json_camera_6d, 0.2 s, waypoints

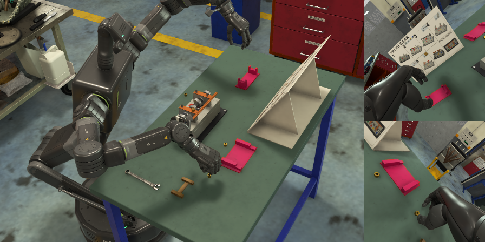R 102 180 1636, 7 74 67, 97 10 -21, 12, tips 15 28 125, 15 66 125, 6 43 74, -10 40 66, -22 39 59. L 241 -334 1934, 7 74 67, -81 -34 47, 46, tips 14 -16 125, 24 -76 125, 6 -77 125, -10 -40 66, -21 -39 59. Camera 2119, -7 -74 -67
{"right": {"position": [0.102, 0.180, 1.636], "rotation": [0.225, -0.665, 0.713, 0.972, 0.101, -0.213], "gripper": 0.012, "thumb": [0.015, 0.028, 0.125], "index": [0.015, 0.066, 0.125], "middle": [0.006, 0.043, 0.074], "ring": [-0.010, 0.040, 0.066], "little": [-0.022, 0.039, 0.059]}, "left": {"position": [0.241, -0.334, 1.934], "rotation": [-0.577, 0.576, -0.579, -0.814, -0.342, 0.470], "gripper": 0.046, "thumb": [0.014, -0.016, 0.125], "index": [0.024, -0.076, 0.125], "middle": [0.006, -0.077, 0.125], "ring": [-0.010, -0.040, 0.066], "little": [-0.021, -0.039, 0.059]}}

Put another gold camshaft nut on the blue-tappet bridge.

{"right": {"position": [0.102, 0.181, 1.637], "rotation": [0.228, -0.664, 0.712, 0.971, 0.103, -0.214], "gripper": 0.011, "thumb": [0.015, 0.028, 0.125], "index": [0.015, 0.066, 0.125], "middle": [0.006, 0.043, 0.073], "ring": [-0.010, 0.040, 0.066], "little": [-0.022, 0.039, 0.059]}, "left": {"position": [0.241, -0.333, 1.934], "rotation": [-0.577, 0.576, -0.579, -0.814, -0.343, 0.470], "gripper": 0.046, "thumb": [0.015, -0.016, 0.124], "index": [0.024, -0.076, 0.125], "middle": [0.006, -0.077, 0.125], "ring": [-0.010, -0.040, 0.066], "little": [-0.021, -0.039, 0.059]}}
